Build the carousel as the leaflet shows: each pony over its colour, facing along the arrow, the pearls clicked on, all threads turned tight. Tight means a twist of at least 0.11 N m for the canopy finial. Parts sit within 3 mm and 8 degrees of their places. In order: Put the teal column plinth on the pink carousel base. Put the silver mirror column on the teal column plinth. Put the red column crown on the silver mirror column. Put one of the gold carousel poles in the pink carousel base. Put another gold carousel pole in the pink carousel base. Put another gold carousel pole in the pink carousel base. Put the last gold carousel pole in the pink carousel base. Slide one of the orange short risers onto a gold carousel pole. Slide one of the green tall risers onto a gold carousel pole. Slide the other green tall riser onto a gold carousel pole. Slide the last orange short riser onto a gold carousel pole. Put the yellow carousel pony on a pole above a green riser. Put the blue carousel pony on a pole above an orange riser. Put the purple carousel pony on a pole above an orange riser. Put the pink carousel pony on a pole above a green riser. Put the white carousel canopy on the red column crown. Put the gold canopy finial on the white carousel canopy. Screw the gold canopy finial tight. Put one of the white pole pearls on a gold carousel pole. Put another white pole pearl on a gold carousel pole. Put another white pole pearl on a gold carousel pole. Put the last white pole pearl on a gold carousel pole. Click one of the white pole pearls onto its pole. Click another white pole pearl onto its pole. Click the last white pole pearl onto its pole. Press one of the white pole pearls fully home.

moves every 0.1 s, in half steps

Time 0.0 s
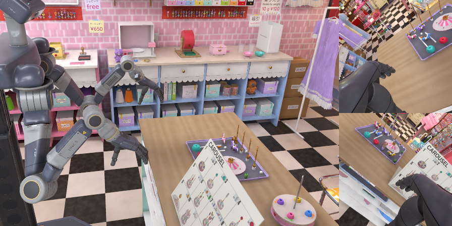C526 R464664480500600500595500530096t515488623i521606624m504606625r487607622l472604602e393668443 L478656600500600500405500470096t515512623i521394624m504394625r487393622l472396602e400661592

R498498500 L498498500
Rm500498500
Ri498500500m500481499r500489501l500498501
Ri496500500m500456485r500458494l502476507
Ri495500500m502445462r502437467l506446496
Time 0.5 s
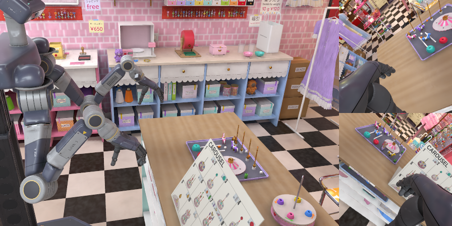C526 R464664479500600500595500530086t515488623i518605624m504572617r487576620l473589608e393668443 L478656600500600500405500470096t515512623i521394624m504394625r487393622l472396602e400661592

Rm502460456r503450448l507439468
Ri498500500l505462455
Rl501489465
Rm500499494l500500486
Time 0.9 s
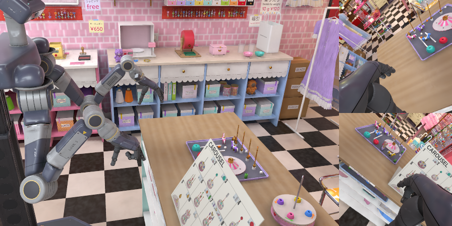C526 R464664479500600500595500530072t515488623i515605624m506543579r490540571l478538564e393668443 L478656600500600500405500470096t515512623i521394624m504394625r487393622l472396602e400661592

Rt500501500i500499500m500500495r500501495l500501494
R503492508502508500500t500509501i500491501 L487490508500498500500
R511482519502520500500t500513501i500489501 L475476520500496500500
R518480528504528501500t500515501i500485501r500500499 L456472535500492500500
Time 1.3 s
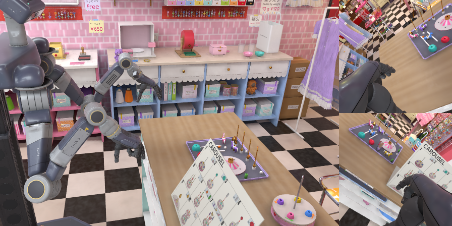C526 R466662482500600501598500521056t515498624i516595625m506544574r490541566l478539560e397667442 L475653603500600500405500468096t515512623i521394624m504394625r487393622l472396602e401661593

R523486531506532501500t500513500i500488500 L438480547500488500500
R525494533506536499500t500508501i500491501r500500499l500500499 L425490557500486500500
R525500533506538499500t501527497i501473497m501500497r500500497l501501498 L416496565500484500500
R523502533508536499500t500509500i500492500m501500500r500500499l500500499 L413500567500482500500
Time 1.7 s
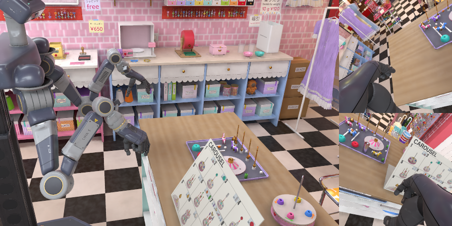C526 R472661489500600507600500493023t516520624i516572625m506544573r490540565l479539559e408665445 L458651616501600500410501457096t515512623i521394624m504394625r487393622l472396602e395664596

R523504533508536499500t501520497i501482497m500500498r500500498l500501498 L413504567500482502500
R525506533506536497500t499487501i499514501m500500502r500500502l500500501e545490520 L413508567498484502500
R525506533506536497500 L415510567500484500500
R525506533506536497500 L416512565500484500500
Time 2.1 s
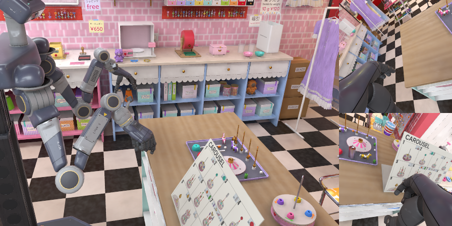C526 R478663497504599511594500466035t515512625i515582626m506544574r490540566l479539559e418663450 L439653631501600500416501445096t515512623i521394624m504394625r487393622l472396602e387669599

R523508533506536497500 L420514562500484502500
R523510531506536497500 L427514555500486502500
R523510531505536495500 L436514548500488500500
R523510531505534495500e535490533 L451514537500490500500
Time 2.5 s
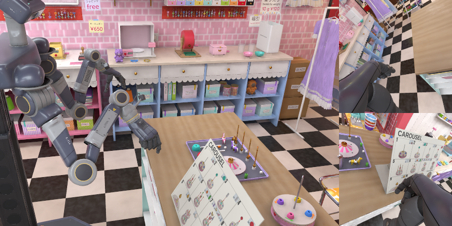C526 R484665504510599513581500442040t515509625i515584626m507544574r490540566l479539559e426662458 L424657642501600500422500437096t515512623i521394624m504394625r487393622l472396602e379672600

R523508531505532495500e548466507 L464512527500492502500
R520508529505530495500e573420471 L474512518
R520512527505532495500e581400470 L487506508500498500500
R524514525506536497500e572408498
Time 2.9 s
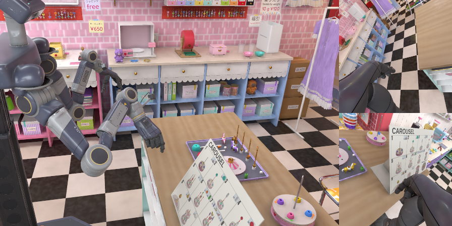C526 R489668511517598513564499424040t515509625i515584626m507544574r490540566l479539559e440648456 L420659645500600499424500435096t515512623i521394624m504394625r487393622l472396602e376673600

R525514531505538495500e560426524
R523512533505538493500e548444540
R523512533503536493500e539456549
R523514533503536493500e532464556
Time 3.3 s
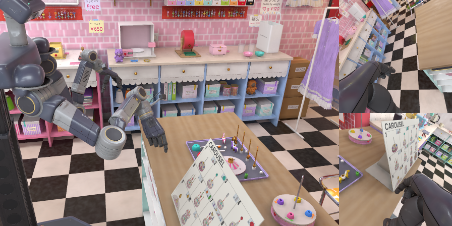C526 R496671518525596510540499408040t515509625i515584626m507544574r490540566l479539559e451635463 L420659646500600499424500435096t515512623i521394624m504394625r487393622l472396602e376673600

R523516533503536493500e525474561
R523518533503536493500e518486566 L498500498
R523520533503536493500e510498569
R523522535501536494500e505500574
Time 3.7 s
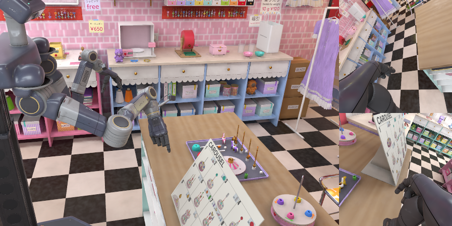C526 R501675526531595504513500401040t515509625i515584626m507544574r490540566l479539559e455631478 L420659645500600499424500435096t515512623i521394624m504394625r487393622l472396602e376673600

R525526535501534494500e501500579
R523528531501532492500e497500575
R518532524501526494500
R512530514499518496500
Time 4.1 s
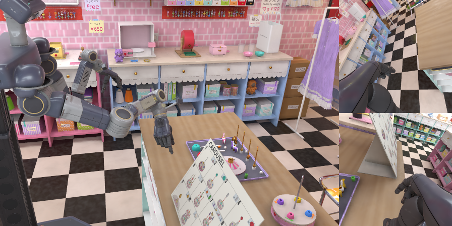C526 R506682532535594496490500400040t515509625i515584626m507544574r490540566l479539559e454631494 L420659646500600499424500435096t515512623i521394624m504394625r487393622l472396602e376673600

R505516505500510498500
hold
R497498496
hold
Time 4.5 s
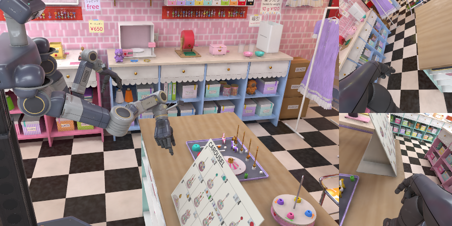C526 R507684533536593495487500401040t515509625i515584626m507544574r490540566l479539559e453631497 L420659646500600499424500435096t515512623i521394624m504394625r487393622l472396602e376673600

hold
hold
L498498498
R495498497
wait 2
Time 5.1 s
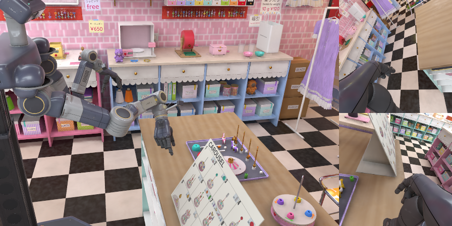C526 R506683533536593495487500401040t515509625i515584626m507544574r490540566l479539559e453632496 L420659646500600499424500435096t515512623i521394624m504394625r487393622l472396602e376673600

L498498498
hold
B501497503
B503489512
B505479523
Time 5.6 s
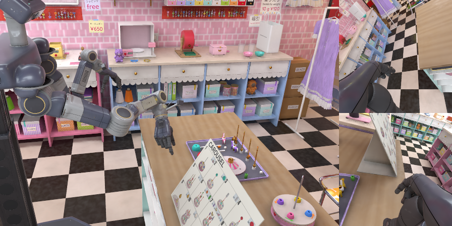C526 R507683534536593495489499401040t515509625i515584626m507544574r490540566l479539559e455632496 L418659646500600499425499434096t515512623i521394624m504394625r487393622l472396602e376673599

B508470533
B511461541
B514454550
B516448557
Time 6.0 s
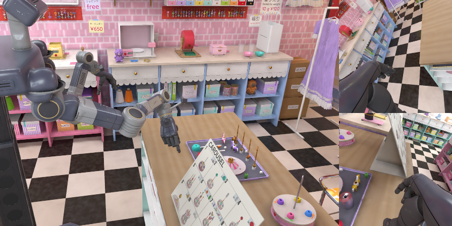C526 R515683539536593500501500400040t515509625i515584626m507544574r490540566l479539559e468632495 L413658638500600499434500425096t515512623i521394624m504394625r487393622l472396602e377673587

B517443563
B518439566
B519437569
L499498496 B520437570
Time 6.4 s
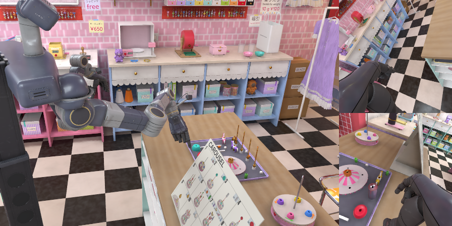C526 R526683550535593507522500402040t515509625i515584626m507544574r490540566l479539559e488632498 L406659627500600499451500413096t515512623i521394624m504394625r487393622l472396602e381673569

B520438569
B519440566
B517443562
B515449556
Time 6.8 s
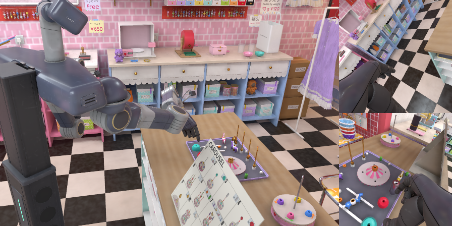C526 R535684563533593515541500409040t515509625i515584626m507544574r490540566l479539559e508632505 L402659614500600499470500405096t515512623i521394624m504394625r487393622l472396602e388673552

B513455549
B511463541
R496498501 B508471532
B505480522
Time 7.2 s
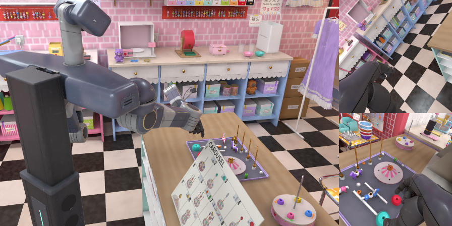C526 R539684572530593519553500415040t515509625i515584626m507544574r490540566l479539559e520632511 L400658605500600500483500402096t515512623i521394624m504394625r487393622l472396602e395673543

B503489512
hold
hold
hold
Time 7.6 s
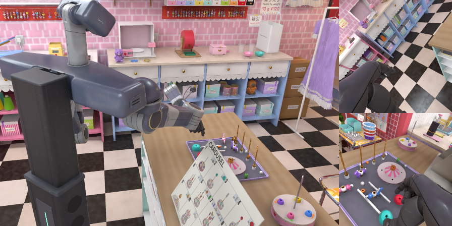C526 R539683574530593519555500416040t515509625i515584626m507544574r490540566l479539559e522632512 L399659604500600500485500401096t515512623i521394624m504394625r487393622l472396602e396673541

hold
hold
hold
hold
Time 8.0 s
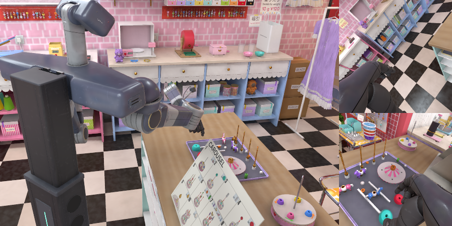C526 R539684574530593519555500416040t515509625i515584626m507544574r490540566l479539559e522632512 L399659604500600499485500401096t515512623i521394624m504394625r487393622l472396602e396673541

hold
hold
R500522498
R498546498
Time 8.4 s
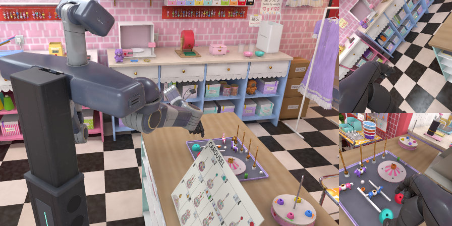C526 R539687574530593519555500416040t515509625i515584626m507544574r490540566l479539559e521632512 L399659604500600500485500401096t515512623i521394624m504394625r487393622l472396602e396673541

R498558498500502500500
R498560498
R498554498
R499542496
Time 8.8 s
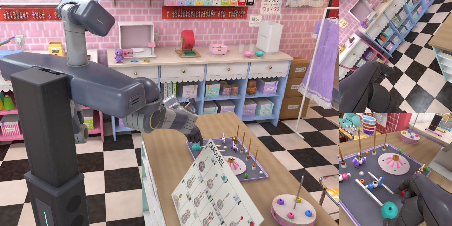C526 R538700574530593519554500416040t515509625i515584626m507544574r490540566l479539559e516637513 L399659604500600499485500401096t515512623i521394624m504394625r487393622l472396602e396673541

R499522496
hold
R500498498
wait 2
Re503486506
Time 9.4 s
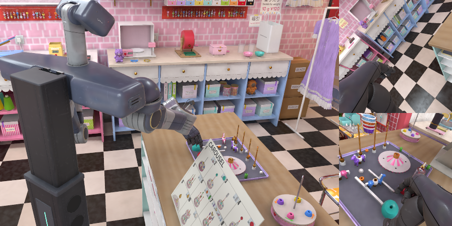C526 R538702574530593519554500416040t515509625i515584626m507544574r490540566l479539559e515638513 L399659604500600499485500401096t515512623i521394624m504394625r487393622l472396602e396673541

Re507476509
Re505476509
hold
Re501490506
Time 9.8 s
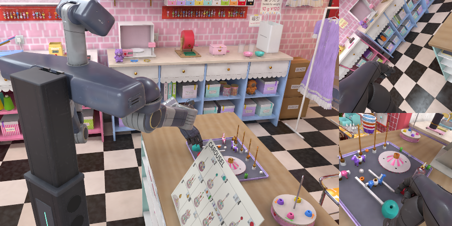C526 R538701574530593519554500416040t515509625i515584626m507544574r490540566l479539559e517634514 L399659604500600499485500401096t515512623i521394624m504394625r487393622l472396602e396673541

hold
hold
hold
R500512498
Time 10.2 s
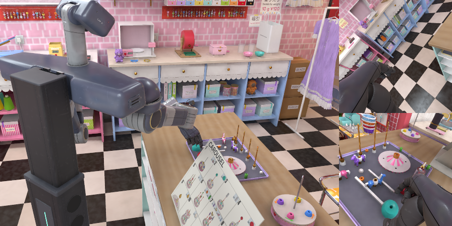C526 R538701574530593519554500416040t515509625i515584626m507544574r490540566l479539559e517633515 L399659604500600499485500401096t515512623i521394624m504394625r487393622l472396602e396673541

R499524496
R497526496
R500522498
R500516498
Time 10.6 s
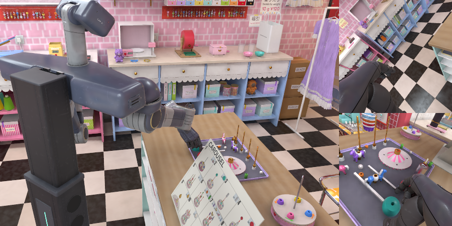C526 R538707574530593519554500416040t515509625i515584626m507544574r490540566l479539559e514636515 L399659604500600499485500401096t515512623i521394624m504394625r487393622l472396602e396673541

R499510496
hold
hold
R500500498
hold
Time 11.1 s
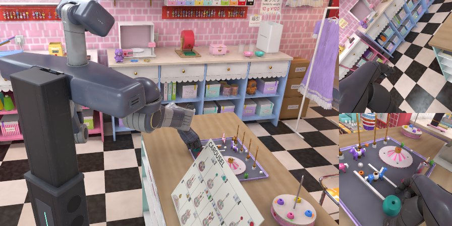C526 R538708574530593519554500416040t515509625i515584626m507544574r490540566l479539559e513636515 L399659604500600499485500401096t515512623i521394624m504394625r487393622l472396602e396673541

hold
Rt500505500i500496500
Rt500506500i500495500
hold
Ri500495500
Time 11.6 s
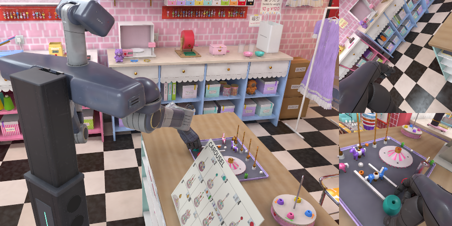C526 R538708574530593519554500416033t515513625i515579626m507544574r490540566l479539559e513636515 L399659604500600499485500401096t515512623i521394624m504394625r487393622l472396602e396673541

Rt500503500i500495500
Rt500504500i500495500
Ri500494500
Rt499505500i500494500
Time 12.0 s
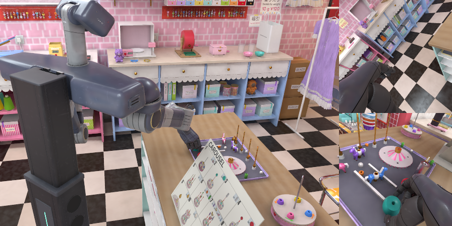C526 R538708574530593519554500416028t516515625i515573626m507544574r490540566l479539559e513636515 L399659604500600499485500401096t515512623i521394624m504394625r487393622l472396602e396673541

Rt499505500i500494500
Rt500505499i501496499
Rt500512498i501489497m500500497r500500498l500500498
Rt501519496i502483495r500500497
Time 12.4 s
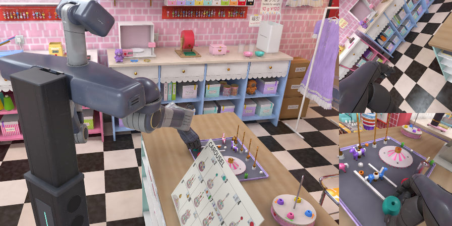C526 R538708574530593519554500416026t516517625i515570625m507544573r490540565l479539558e513636515 L399659604500600499485500401096t515512623i521394624m504394625r487393622l472396602e396673541

Rt500512498i501490498m500500497l501500497
Rt500509499i501492499m500500497r500500497
Rm500500497r500500497l501501498
Rm500500497r500500497l501500498
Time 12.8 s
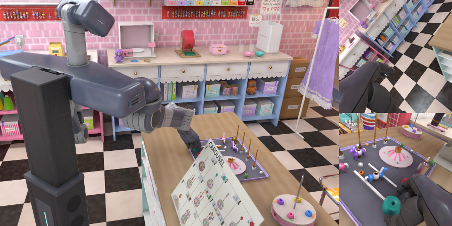C526 R538708574530593519554500416026t516517624i515571626m507544569r490540561l479540555e513636515 L399659604500600499485500401096t515512623i521394624m504394625r487393622l472396602e396673541

Rm500500497r500500497l500500498
hold
R499492496m500500497r500500497l500500498e498490502 L500492498e500492500
R499480496e498478502 L500480498e500480500
R502466498i501491498m500500497r499501498l500501498e496466503 L500466498e500466500
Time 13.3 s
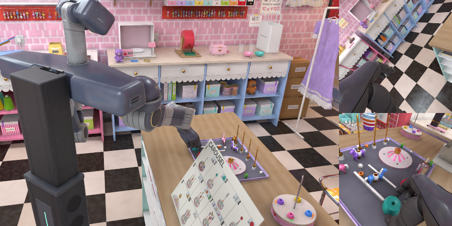C526 R538706574530593519554500416026t515517624i515571626m507544565r491540558l479540553e514634515 L399657604500600499485499401096t515512623i521394624m504394625r487393622l472396602e396671541

R500454498e498460502 L499456496e501458504
R500446498e504456499 L499446496e504454512
R499450496m500501499r500501499l500501499e502458500 L500450498e503456508
R499454496e498458502 L502456498e500458502
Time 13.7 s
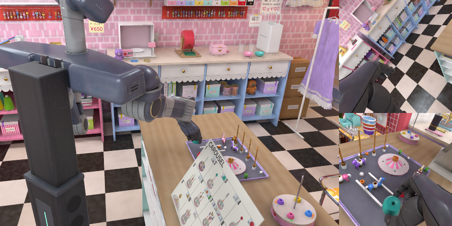C526 R538696574530593519554500416026t515517625i515571625m507544563r490541557l478541552e514625515 L399646604500600500485500401096t515512623i521394624m504394625r487393622l472396602e396661543

R500458498e496458503 L502460498e500460500
R502462498r500502499e494462503 L499462496e500462498
R499462496e496462503 L499462496e500462498
R499462496e496462503 L500460498e500462500
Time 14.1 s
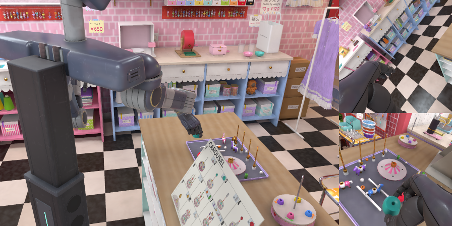C526 R538687574530593519554500416026t515517625i515571625m507545563r490543556l478541551e514616515 L399637604500600499485499401096t515512623i521394624m504394625r487393622l472396602e396653543

R500458498e496460503 L500458498e502460502
R500458498e496460503 L500460498e502460500
R499460496e496460503 L500460498e500460500
R499460496e496460501 L499460496e500460500
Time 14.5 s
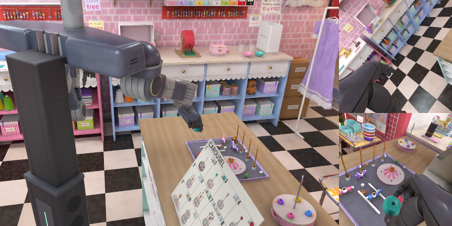C526 R538678574530593519554500416026t515517625i515571625m507545563r490543556l478541551e514607515 L399628604500600499485500401096t515512623i521394624m504394625r487393622l472396602e396644543

R499464496e494462503 L499464496e499462494
R499476496e488468504 L499476496e498470486
R499490496
hold
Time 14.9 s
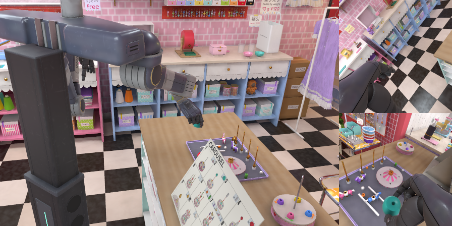C526 R538673574530593519554500416026t515517625i515571625m507545563r490543556l478541551e513600516 L399623604500600500485500401096t515512623i521394624m504394625r487393622l472396602e396638541

hold
hold
hold
R510482482
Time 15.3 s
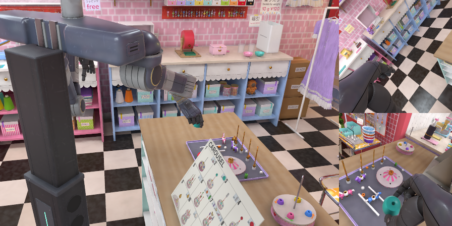C526 R538673574530593519554500416026t515517625i515571625m507545563r490543556l478541551e513601515 L399624604500600499485499401096t515512623i521394624m504394625r487393622l472396602e396638541

R523468466
R537466448
R547472435
R556474423500498500500e570498427
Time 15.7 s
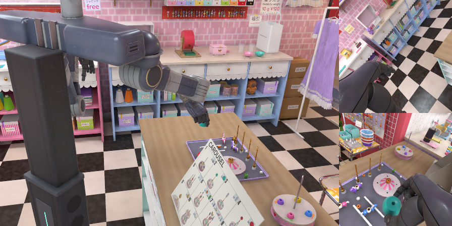C526 R546667564530593519554500416026t515517625i515571625m507545563r490543556l478541551e527601505 L399623604500600499485500401096t515512623i521394624m504394625r487393622l472396602e396638541

R559476417t501510499e567494420
R560478415i501491498e559492417 L500498498
R560478415t502513498i502489497e549492418
R560480415t502515498i502487497e542490415
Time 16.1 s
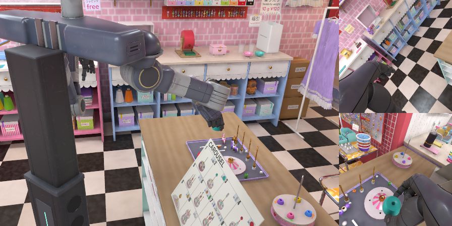C526 R560662546530593520555500416026t515517625i515571625m507545563r490543556l478541551e541599485 L400623604500600499485500401096t515512623i521394624m504394625r487393622l472396602e396638541

R560482415500500500500t501513498i501489498e534490414
R560484415t501510498i501491498e528488413
R561486417500498500500t501509499i501492499e522484416
R561486417i501491498e514486417
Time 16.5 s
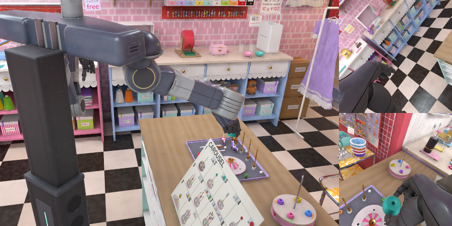C526 R574659528530593520556500417026t516517624i515571625m507545563r490543556l478541551e548596465 L400623604500600499485500401096t515512623i521394624m504394625r487393622l472396602e396638541

R560486415e508482418
R560486415e505480421
R560488415e499482423
R560490415e495478426
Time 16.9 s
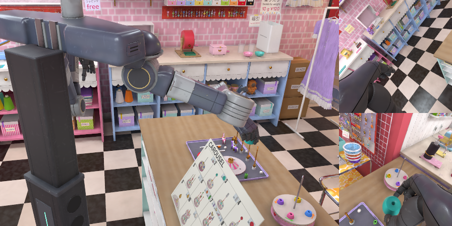C526 R588656509530593520556500417026t516517625i515571625m507545563r490543556l478541551e549592446 L400623603500600499485500401096t515512623i521394624m504394625r487393622l472396602e396638541

R560490415498498500500
R560490415
R560490415e486482441
R561492417e484482446
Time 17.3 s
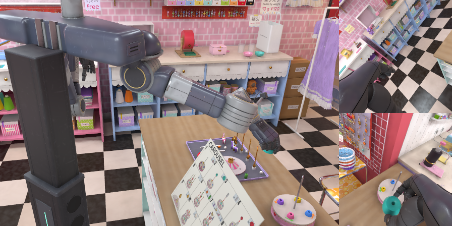C526 R602655490529594520557500418026t516517625i515571625m507545563r490543556l478541551e547588431 L400623603500600500485500401096t515512623i521394624m504394625r487393622l472396602e396638541

R559496417e483486452
R557498419500500498500e484486460
R552500424500498498500t500510498
R545502433t501513498i502489498
